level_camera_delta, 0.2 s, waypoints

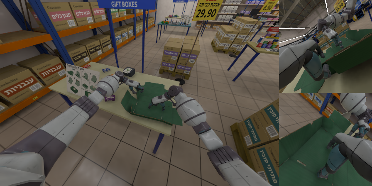R 149 697 502, -1 100 2, -98 -1 19, 72, tips 22 -7 152, 20 117 154, 9 54 92. L -4 649 653, 44 89 -10, -86 45 23, 17, tips 27 -34 131, 25 -89 135, 9 -54 93. Base. Head 8 45. Camera 1497, 0 71 71, 100 0 0

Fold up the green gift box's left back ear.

R500515499499500499485t500505501i501500501m500500499 L528497496498500493505t500504504i500500500m500500500 B500500500
